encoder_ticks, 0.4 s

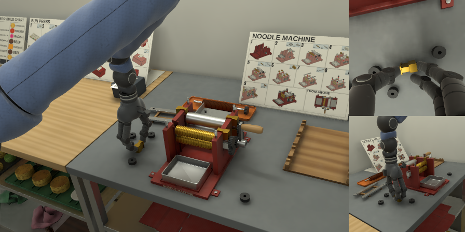R joints -27 122 3 125 -52 7 4, 536 -531 35, 1 0 -100, -68 73 0, 26, tips 0 -24 177, 15 29 179, -15 18 176. Torso joints 660. Base. Camera -506 -666 760, 85 -1 -52, -7 -99 -11
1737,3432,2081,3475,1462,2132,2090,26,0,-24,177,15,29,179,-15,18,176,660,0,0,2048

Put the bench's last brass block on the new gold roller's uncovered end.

1838,3414,2074,3482,1385,2186,2272,10,0,-15,174,15,19,175,-15,18,176,660,0,0,2048
